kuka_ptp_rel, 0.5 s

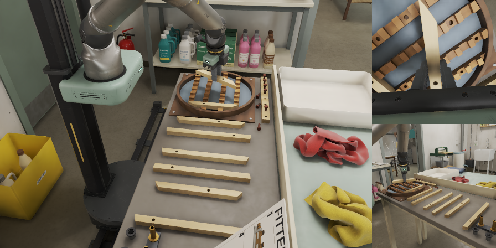R joints 40 51 64 122 -61 42 -90, 466 111 91, 4 16 -99, 47 87 16, 20. Torso joints 550. Base. Camera 545 -972 703, -15 77 -62, 98 17 -2

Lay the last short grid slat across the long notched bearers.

PTP_REL {A1 -13.56, A2 7.77, A3 0.92, A4 -6.87, A5 -4.08, A6 4.63, A7 -14.78}
GRIP(0.0)
